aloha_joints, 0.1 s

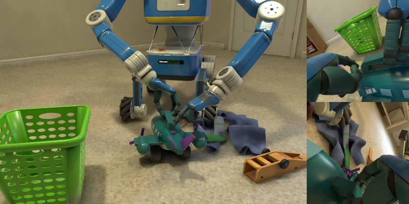R joints 44 23 -71 69 -90 38 90, 514 51 159, 34 15 -93, -41 91 0, 19, tips 15 30 124, 21 64 125, 4 65 125. L joints 36 44 -75 71 -47 7 123, 553 138 135, 2 -34 -94, -83 53 -21, 0, tips 33 -78 94, 29 -110 122, 5 -40 64. Torso joints 106. Camera 1428 238 527, -91 -24 -33, -25 97 -2
[0.627, 0.773, -1.302, 1.245, -0.829, 0.127, 2.155, 0.00, 0.033, -0.078, 0.094, 0.029, -0.110, 0.122, 0.005, -0.040, 0.064, 0.769, 0.405, -1.237, 1.196, -1.575, 0.656, 1.578, 0.20, 0.015, 0.030, 0.124, 0.021, 0.064, 0.125, 0.004, 0.065, 0.125, 0.106]

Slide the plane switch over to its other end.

[0.577, 0.715, -1.220, 1.180, -0.942, 0.168, 2.191, 0.00, 0.033, -0.078, 0.094, 0.029, -0.110, 0.121, 0.005, -0.040, 0.064, 0.769, 0.407, -1.237, 1.200, -1.576, 0.655, 1.580, 0.04, 0.016, 0.046, 0.119, 0.021, 0.053, 0.122, 0.004, 0.059, 0.123, 0.106]
